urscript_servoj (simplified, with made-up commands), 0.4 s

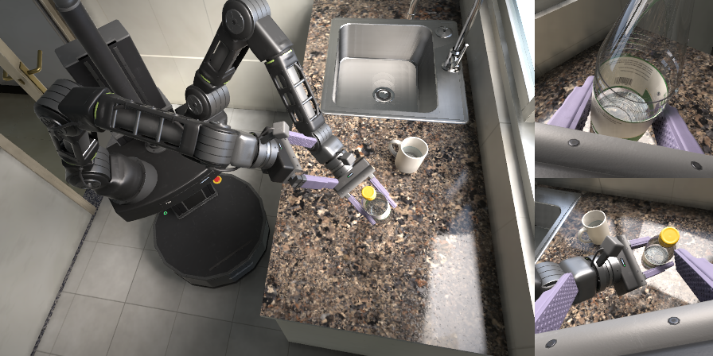R joints -65 35 -33 77 39 47 123, 510 268 337, 26 73 -64, 96 -29 7, 110. L joints 18 12 -2 122 -8 -23 142, 637 378 140, 89 13 -44, -4 -93 -35, 58. Torso joints 539. Camera 812 -9 1001, -45 21 -87, 57 81 -10
right: servoj([-1.1317, 0.6078, -0.5721, 1.3358, 0.6888, 0.8194, 2.1459])
right: rq_move(0)
left: servoj([0.3079, 0.2069, -0.0385, 2.1332, -0.1334, -0.3979, 2.4731])
left: rq_move(121)
set_torso([0.539])

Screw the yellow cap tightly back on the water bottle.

left: servoj([0.2175, 0.3578, -0.0372, 1.9883, 0.1508, -0.3507, 2.5006])
left: rq_move(129)
